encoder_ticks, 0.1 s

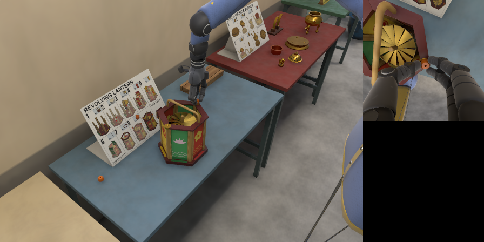R joints 111 43 -135 104 -58 8 -124, 753 -343 245, 1 0 -100, 2 -100 0, 13, tips 0 -17 175, 15 20 177, -15 18 177. Torso joints 831. Base. Camera 358 707 1078, 31 -69 -65, -91 -40 0
3312,2533,518,3227,1393,2135,641,13,0,-17,175,15,20,177,-15,18,177,831,0,0,2048

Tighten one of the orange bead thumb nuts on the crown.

3294,2544,548,3224,1371,2126,673,0,0,-7,171,15,10,174,-15,10,174,832,0,0,2048
